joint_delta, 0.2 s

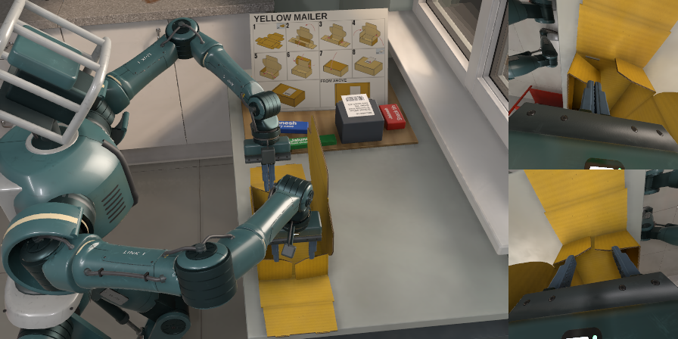R joints 105 28 -111 91 -73 69 -31, 492 -88 83, 1 13 -99, -100 2 -1, 67. L joints 109 43 -116 102 -67 61 -40, 460 142 85, 0 -29 -96, 100 0 0, 1. Torso joints 353. Base. Camera 385 -947 1056, 3 77 -64, 100 -8 -5

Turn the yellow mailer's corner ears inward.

R486496493494493489494501 L523502504482509547487540 T499 B500500500
